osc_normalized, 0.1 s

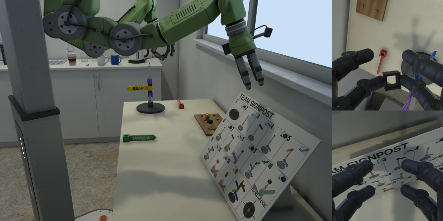R 409 -524 348, 27 -27 -93, -70 -71 0, 33, tips 19 -25 147, 18 25 147, -18 24 147, -18 -25 146. L 528 79 344, 36 -10 -93, -90 24 -37, 33, tips 18 25 146, 18 -25 146, -18 -10 143, -18 23 148. Base. Camera -267 -993 538, 56 75 -34, 80 -60 0

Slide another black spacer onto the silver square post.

[0.000, 0.000, 0.000, 0.000, 0.000, 0.000, 0.47, 0.000, 0.000, 0.000, 0.000, 0.000, 0.000, 0.000, 0.000, 0.000, 0.000, 0.000, 0.000, 0.000, 0.000, 0.000, 0.000, 0.000, 0.000, 0.47, 0.000, 0.000, 0.000, 0.000, 0.000, 0.000, 0.000, 0.000, 0.000, 0.000, 0.000, 0.000, 0.002, 0.002, 0.002]
